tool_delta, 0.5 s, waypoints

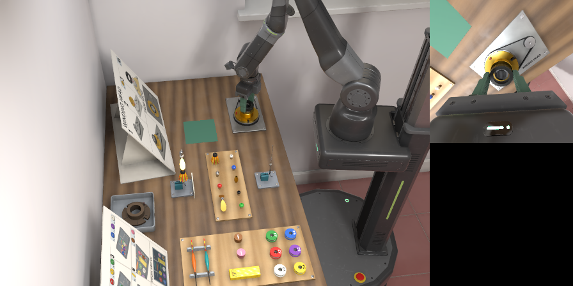R 120 1263 1409, 0 100 -1, 51 1 86, 51. Camera 1341, 0 72 69, 100 0 0

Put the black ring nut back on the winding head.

R501500512499500576490
